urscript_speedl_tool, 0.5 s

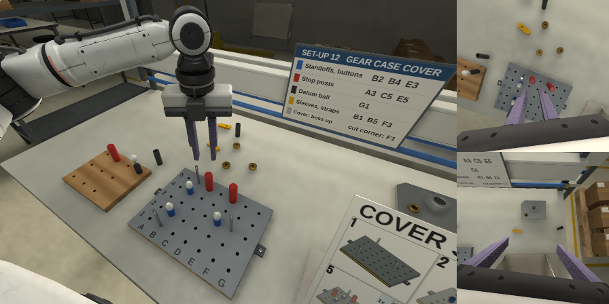R 446 191 136, 19 95 23, 77 0 -64, 128. L -56 327 355, 1 100 0, 100 -1 -1, 30. Base. Camera 500, 0 67 74, 100 0 0

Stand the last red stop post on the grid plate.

speedl(in_tool([0.000, 0.000, 0.000, 0.00, 0.00, 0.00]), a=5) # right
rq_move(0) # right
speedl(in_tool([0.106, -0.260, 0.030, 0.00, 0.00, 0.00]), a=5) # left
rq_move(176) # left
set_base([0.000, 0.000, 0.000])
